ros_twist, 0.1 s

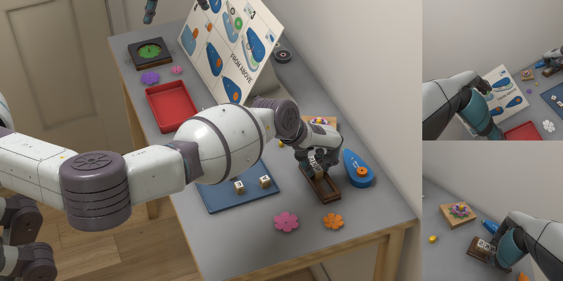R 847 -469 894, 1 1 -100, 100 -10 1, 8, tips 21 38 153, 23 76 155, 9 56 79. L 655 -93 1175, 0 0 -100, -100 0 0, 119, tips 21 14 152, 30 -130 154, 6 -130 154. Camera 249 -1469 2117, 23 68 -70, 92 -38 -6

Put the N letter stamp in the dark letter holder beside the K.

right_twist: {linear: {x: 0.001, y: 0.000, z: 0.000}, angular: {x: 0.00, y: 0.00, z: 0.00}}
right_gripper: {position: 0.008}
right_thumb: {thumb_x: 0.000, thumb_y: 0.000, thumb_z: 0.000}
right_index: {index_x: 0.000, index_y: 0.000, index_z: 0.000}
right_middle: {middle_x: 0.000, middle_y: 0.000, middle_z: 0.000}
left_twist: {linear: {x: 0.001, y: 0.000, z: 0.000}, angular: {x: 0.00, y: 0.00, z: 0.00}}
left_gripper: {position: 0.119}
left_thumb: {thumb_x: 0.000, thumb_y: 0.000, thumb_z: 0.000}
left_index: {index_x: 0.000, index_y: 0.000, index_z: 0.000}
left_middle: {middle_x: 0.000, middle_y: 0.000, middle_z: 0.000}
